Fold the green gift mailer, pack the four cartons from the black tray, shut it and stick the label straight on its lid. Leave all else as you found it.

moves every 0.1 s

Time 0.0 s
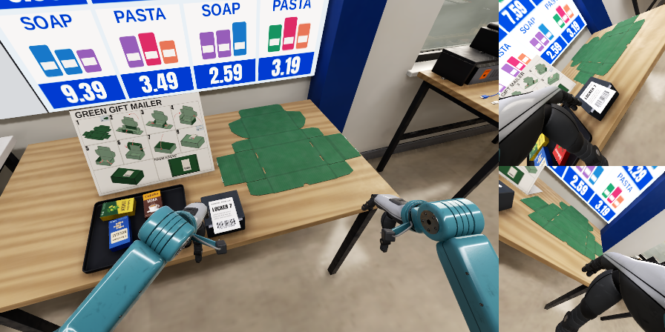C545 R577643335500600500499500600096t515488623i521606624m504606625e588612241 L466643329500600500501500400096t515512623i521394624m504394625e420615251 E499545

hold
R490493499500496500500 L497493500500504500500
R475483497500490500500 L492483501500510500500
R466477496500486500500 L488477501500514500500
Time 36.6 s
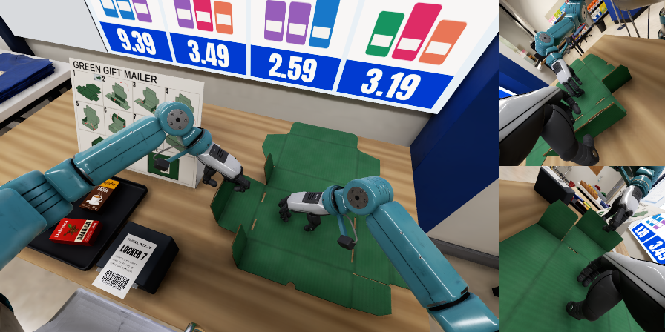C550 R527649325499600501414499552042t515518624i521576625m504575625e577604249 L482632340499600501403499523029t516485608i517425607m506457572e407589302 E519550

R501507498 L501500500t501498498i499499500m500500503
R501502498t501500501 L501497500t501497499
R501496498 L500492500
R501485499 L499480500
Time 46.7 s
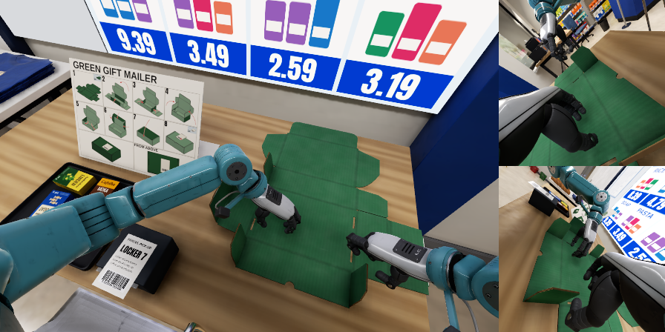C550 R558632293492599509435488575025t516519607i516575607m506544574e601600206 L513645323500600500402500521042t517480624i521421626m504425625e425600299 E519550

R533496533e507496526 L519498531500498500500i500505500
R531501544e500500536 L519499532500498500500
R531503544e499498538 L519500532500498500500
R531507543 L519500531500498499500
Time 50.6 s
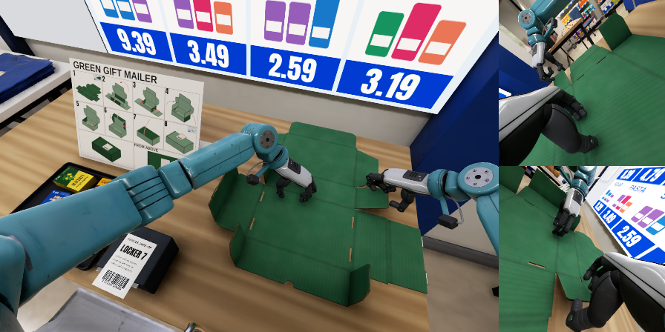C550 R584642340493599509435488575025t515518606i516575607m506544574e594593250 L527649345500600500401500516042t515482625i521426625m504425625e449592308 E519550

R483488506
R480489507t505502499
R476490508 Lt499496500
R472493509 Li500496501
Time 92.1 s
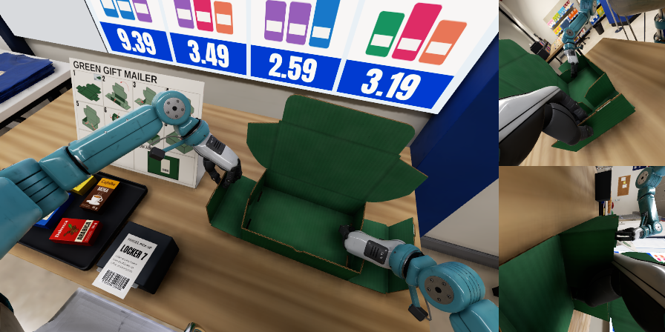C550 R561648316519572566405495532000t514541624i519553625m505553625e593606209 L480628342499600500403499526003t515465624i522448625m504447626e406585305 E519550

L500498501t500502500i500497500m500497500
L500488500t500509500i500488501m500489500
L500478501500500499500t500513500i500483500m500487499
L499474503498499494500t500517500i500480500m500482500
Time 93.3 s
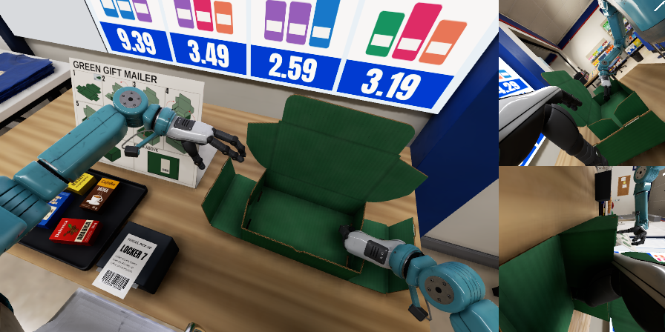C550 R561647315519572566405495532000t514541624i519553625m505553625e594606209 L479614347551586492416552516096t515512623i521396625m504394626e401588298 E519550

L498506506496498482500
L501515505496497482500
L503526504497497484500
L507537501498499490500
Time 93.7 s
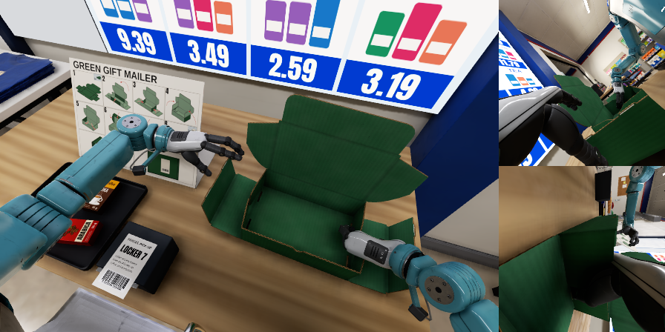C550 R561647315519572566405495532000t514541624i519553625m505553625e594606209 L480621349571569490431572510096t515512623i521394624m504394626e407596294 E519550

L510541498499500496500
L509530497
L504515499
hold
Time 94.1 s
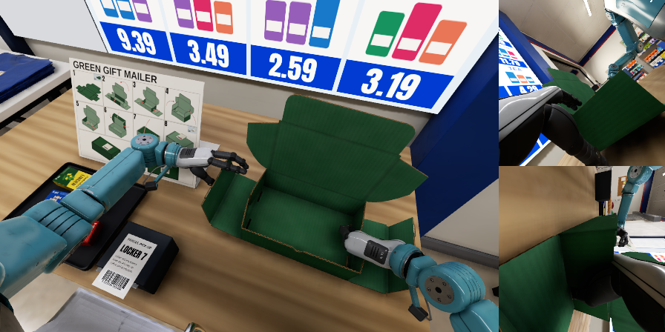C550 R561647315519572566405495532000t514541624i519553625m505553625e594606209 L482632348573568489433573510096t515512623i521394624m504394626e414600294 E519550

hold
hold
hold
L509506497
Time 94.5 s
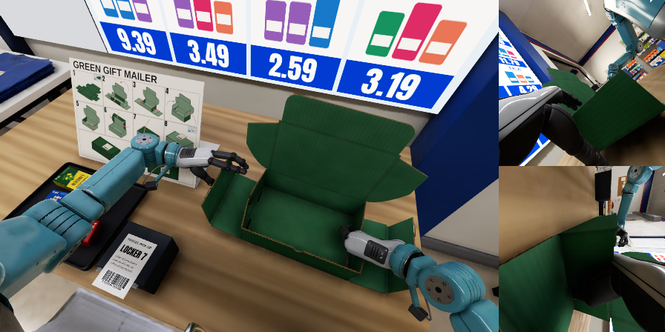C550 R561647315519572566405495532000t514541624i519553625m505553625e594606209 L483632348572568490432573510096t515512623i521394624m504394626e414600294 E519550

L517511493500499500500
L519511493
L516507495
L512504496
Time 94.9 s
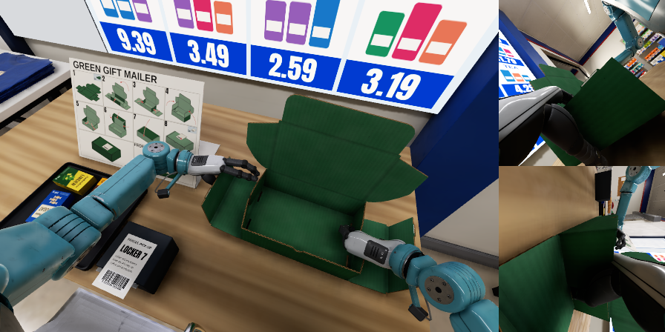C550 R561647315519572566405495532000t514541624i519553625m505553625e594606209 L490636345573568490433573509096t515512623i521394624m504394626e417602292 E519550

L510500496e500500499
L510493497e497499499
L511486496500500498500
L512485495499500497500t501496502
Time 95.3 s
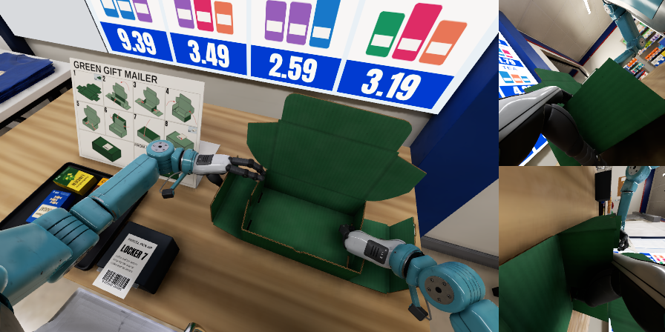C550 R561647316519572567405495532000t514541624i519553625m505553625e594606209 L494632344573568490433574509096t514517621i521394624m504394626e417602292 E519550

L513486495499500497500
L513487496499500496500t502493503
L513489495499500496500
L514491495499500496500t502494502
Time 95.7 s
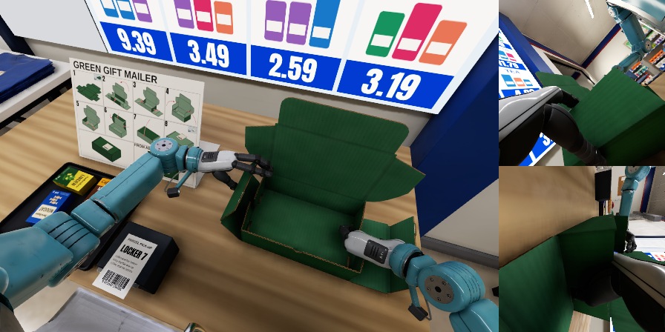C550 R561648316519573566406495532000t514541624i519553625m505553625e594606209 L499626342576564490436577509096t515512623i521394624m504394626e417603290 E519550

L514493495499500496500
L514494495499500496500
L513495495500500497500
L514497495500500498500t501498501
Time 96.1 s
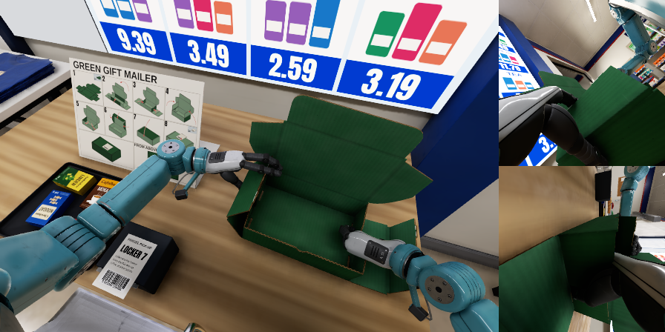C550 R562648315519572566405495532000t515541624i519553625m505553625e594606209 L504624340578561489440579508096t515513623i521394624m504394626e419605289 E519550

L513499495
L509500496
L505501498t503493502
Lt503492503
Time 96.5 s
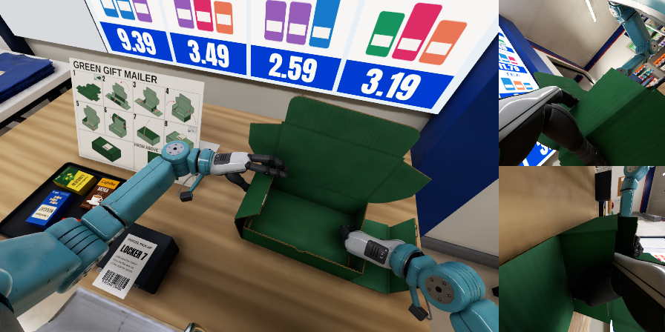C550 R562648316519573566405495532000t515541624i519553625m505553625e594606209 L506624339579561489440579509096t514516621i521394624m504394626e420606289 E519550

Lt504491503
hold
Lt504491503
L497502502499500497500
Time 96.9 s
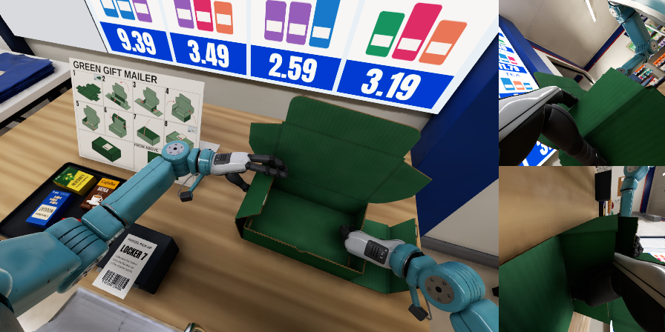C550 R561648316519572566405495532000t515541624i519553625m505553625e594606209 L506624339579561489440579509096t514514622i522393624m504394626e420606289 E519550

L488504505499500496500t505490504i499502501
L482506507499500496500
L479507508499500496500
L480503508499500498500
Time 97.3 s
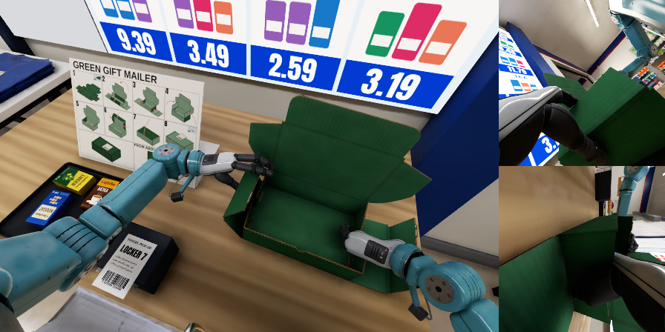C550 R561648316519573566405495532000t515541624i519553625m505553625e594606209 L498626341582556489444583508096t518506625i521395624m504394626e420605289 E519550

L482496508500500502500t501498500
L492492504500500504500t499501500e487494504
L506490499500500503500t498504499i500499500
L514492495500500502500t498505499
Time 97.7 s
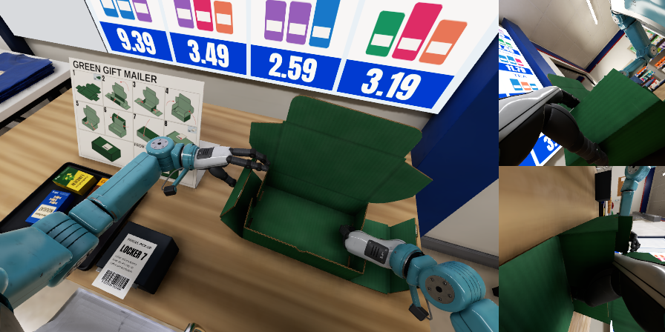C550 R561648316519573566405495532000t515541624i519553625m505553625e594606209 L497622342579560489441580508096t517509624i521394624m504394626e416603290 E519550

L516495494t498504499
Rt503526488m500493496 L516499494t498503499
L515502495500500498500
L515503495500500497500
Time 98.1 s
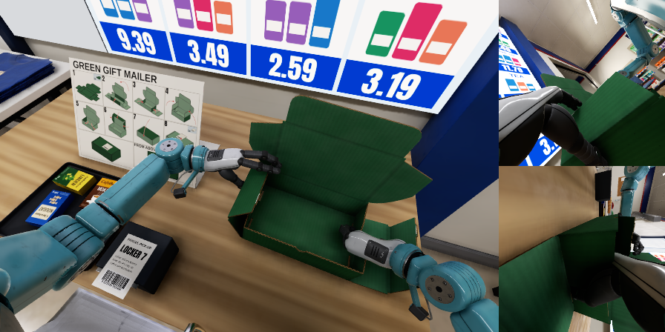C550 R562648316519573566405495532000t515541624i519553625m504553624e594606209 L503622340580559489442581508096t515515622i521395625m504394626e418605289 E519550

L515505494
L511505496500500498500t500497501
L506503498
Lt501496502
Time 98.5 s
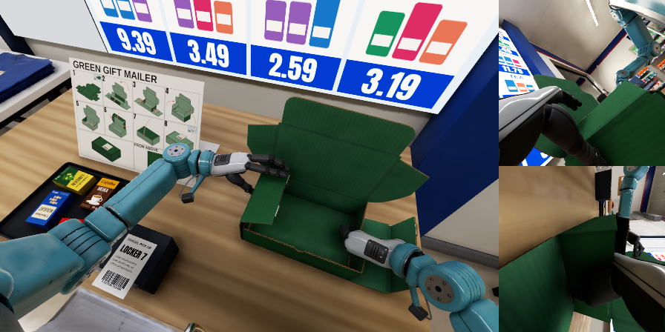C550 R561648316519573566406495532000t514541624i519553625m504553624e594606210 L507623338581557489443582508096t514515622i521395625m504394626e422606288 E519550

hold
Lt502495502i501500500m500501500
Li501497499m500508501
Li501507502m499508501
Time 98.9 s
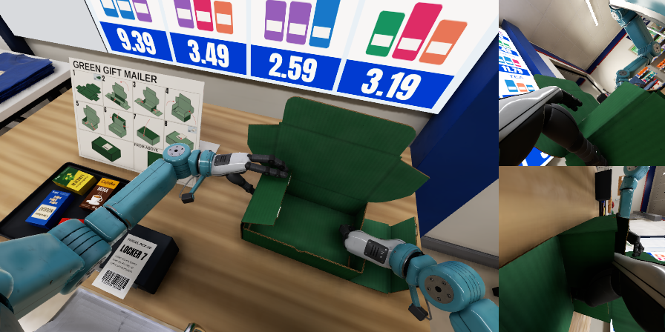C550 R561648316519573566406495533000t514541624i519553625m504553624e593606209 L507623338581557489443582508096t515513623i522395625m504398626e422606288 E519550

Lt501497501i503508502m498508501
Lm498508500
Li502508502m499508500
Li501508501m500508500
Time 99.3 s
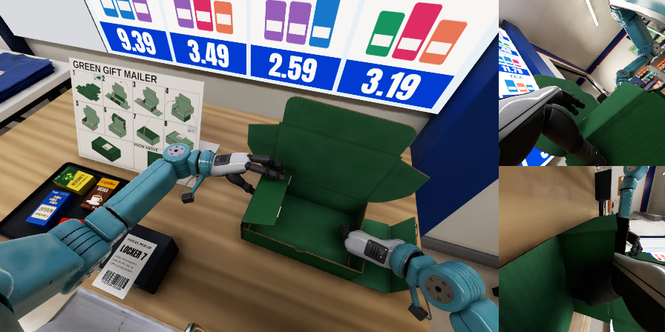C550 R561648316519573566406495532000t514541624i519553625m504553624e593606209 L507623338581557489443582508090t515512623i524406628m502408627e422606288 E519550

Li500508501m501506500
Rm500494497 Li500508501m500506500
Li499508501m500505501
Li499508501m500505501
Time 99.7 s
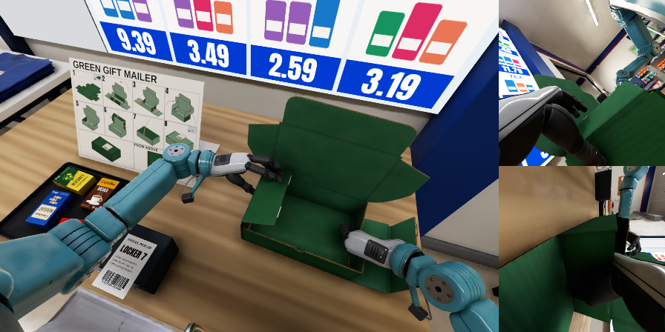C550 R561648316519573566406495532000t514541624i519553625m504553624e593606209 L507623338581557489443582508081t515512623i524417629m502415627e422606288 E519550

Li499508500m500505500
Li499508500m501506500
Li499508500m501506500
L503502500500501505500i499508500m500506500
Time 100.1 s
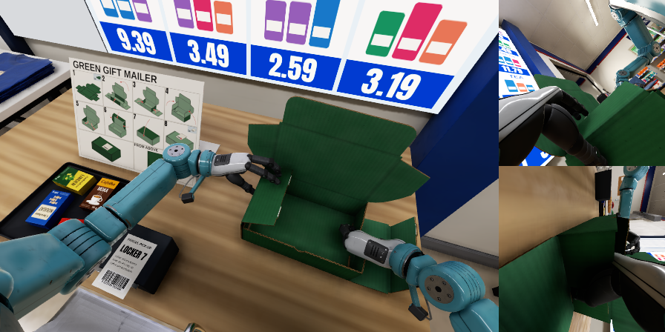C550 R561648316519573566406495532000t514541624i519553625m504553624e594606209 L507623338581558489442581508072t514512623i523427629m503422627e422606288 E519550

L507505499501502513500i499508499m500506499
L509506498503504517500i500508499m500506499
L510507497503505517500i500508499m500505500
L509508498503505517500i500508499m500505500
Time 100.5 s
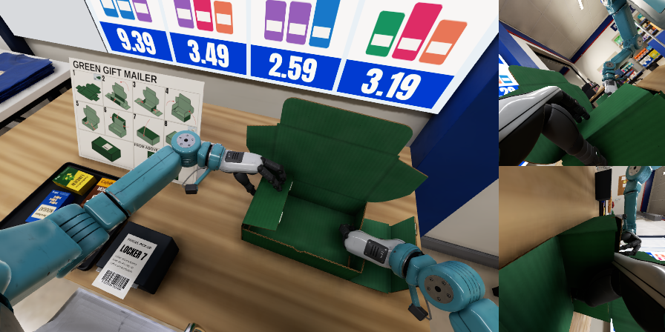C550 R561648316519573566406495533000t514541624i519553625m504553624e593606209 L510627337563576487425564515064t515512623i522436628m503429627e420602293 E519550

L507509497503505516500i499507499m500505500
L507510497504504516500i499504499m501506499e501487516
L507511498504503517500i500501500m501506499e502487515
L507512498504502518500i500497500m500506498
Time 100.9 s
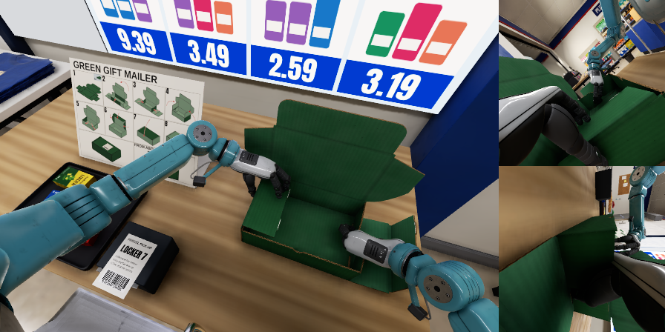C550 R561648316520573566406496533000t514541624i519553625m504553625e593606210 L512632336541591489412542523058t515512623i522441627m504437626e421597300 E519550

L507513497505502518500m500506499
L507514497505502517500
L506514498504502516500
L505511498503502511500m500506498
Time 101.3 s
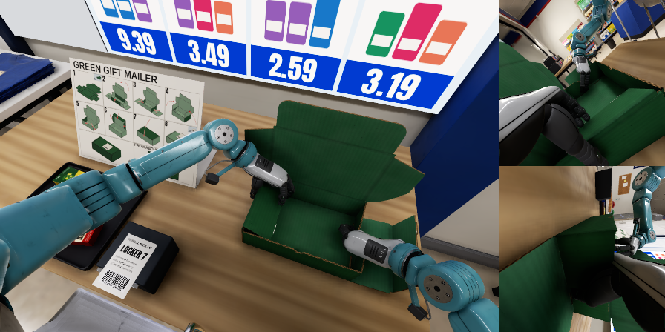C550 R562648316520573566406496533000t514541624i519553625m504553625e593606210 L513637336517598495406518528058t515513623i522438627m504442625e426594306 E519550

L503506499502501505500
L502503499
Lm501501499
Lt500493502i500504499m500497501
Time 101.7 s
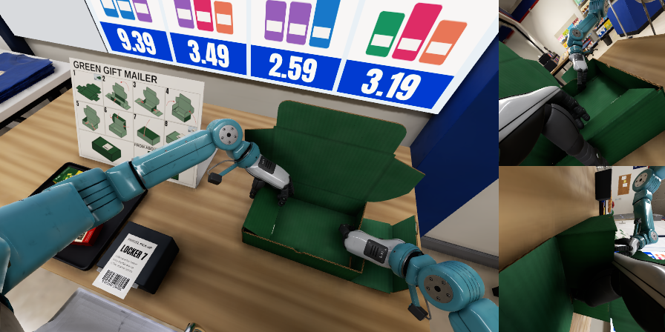C550 R562648316519573566406495533000t514541624i519553625m504553625e593606210 L513638336514599496405515529058t515514622i522438627m504445623e427593307 E519550

L502503499501500499500i499509498
L501504498503501498500t500485503i499512496m500501500
L501505497505501498500t500478504i499514494m500505498
L500506497506501498500t501473504i499514494m501506498
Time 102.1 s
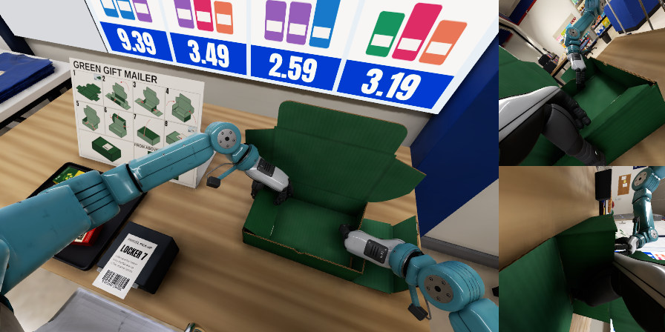C550 R562648316519573566406495533000t514541624i519554625m504553624e593606210 L513638335516599502406514530040t515504625i521451623m504446623e425593306 E519550

L499506498507501498500i499509496
L499506498507501498500m500503499
Rm501494497 L499506498506500497500t501484501i500503499
Rt503525488 L499505497506500497500
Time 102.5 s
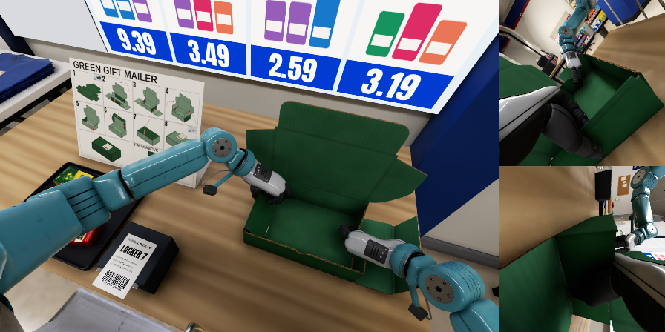C550 R562648316519573566406495532000t514541624i519554625m504553624e594606210 L511640336518598512406513532029t514496626i520456621m504450622e422594304 E519550

L499506497506501498500
L499506498506501498500
L499507498506501498500i500501500
L498507498506501498500
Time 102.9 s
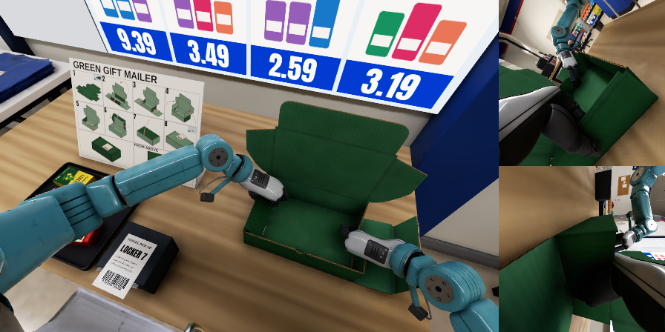C550 R562648316519573566406495532000t514542624i519554625m504553624e594606210 L510641336520596522407511534026t514494626i521456622m504450622e418595301 E519550

L497507498506501498500t501490500
L497508499506500498500
L496508499505501496500t502492500m500501500
L495507499504502494500i499503499
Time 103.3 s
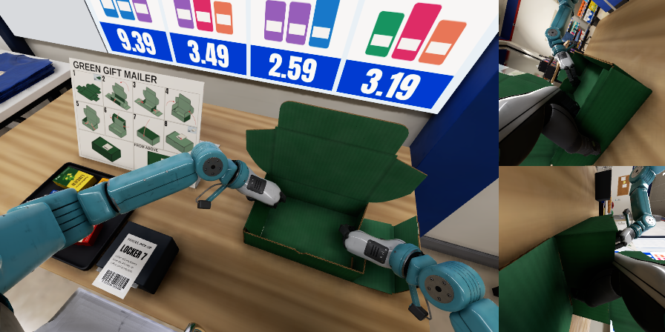C550 R562648316519573566406495532000t514542624i519554625m504553624e593606210 L509642336524592530408512537024t514491626i521454623m504450622e415596299 E519550

L494507499504502492500t502490499i499505498m500504500
L493507500504501492500t502478495i499510497m501510499
L493507500504501493500
L494506500504501493500t503480496i499512495
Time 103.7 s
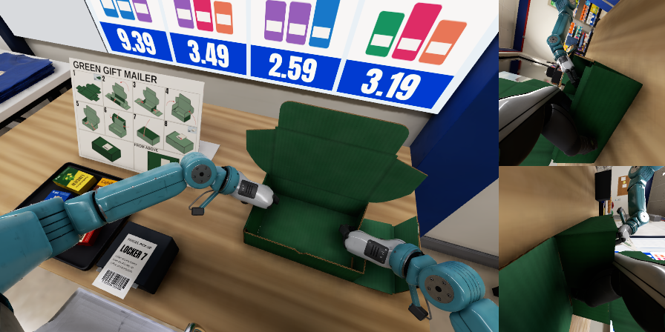C550 R562648316519573566405495532000t514542624i519554625m504553624e594606210 L508643336535587536410520540013t513484624i520456624m506456623e410597295 E519550

L495505499504502492500m499506498
L494504499504502492500t504483497m499506497
L493505499504501492500i497508496
L493505500504501493500
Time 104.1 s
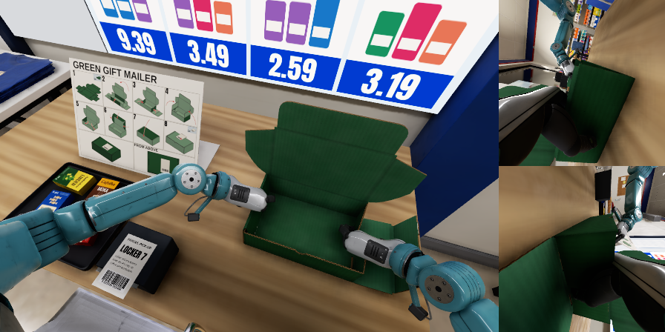C550 R561648316519573566405495532000t514542624i519554625m504553625e593606210 L507643335546579540414527543010t513482623i524457623m503456624e407599291 E519550

L493505501505501493500
L493506501505501493500
L492506501505501493500
L492507501504501493500t505486498i495509496m502507496
